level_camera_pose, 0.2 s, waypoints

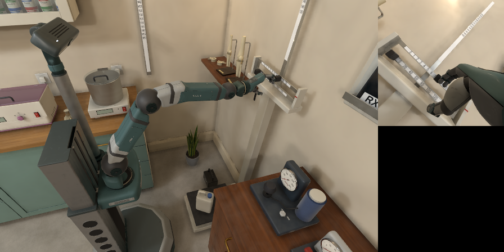R 384 503 892, 73 61 30, 57 -79 23, 58, tips 16 10 124, 21 83 125, 4 84 125. Camera 1740, 0 65 76, 100 0 0
R596626473573561530557421523058t500500500i500500500m500500500

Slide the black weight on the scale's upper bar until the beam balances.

R601625470574561529557421522059i501500500
